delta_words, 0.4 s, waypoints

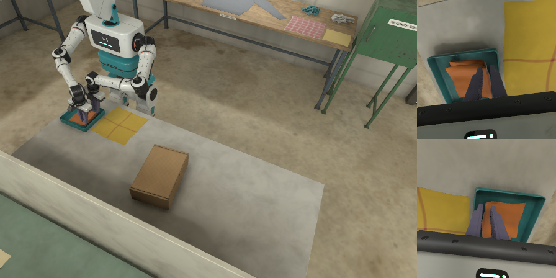R -684 1270 1206, -13 99 10, -90 -15 40, 18. L -640 1270 1305, -16 99 2, 90 15 -40, 18. Base. Camera 1327, 5 75 65, 100 -7 0

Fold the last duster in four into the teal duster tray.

R up 49 tipnear 3 tipright 8 L up 48 near 1 tipnear 3 tipright 8 B500500500
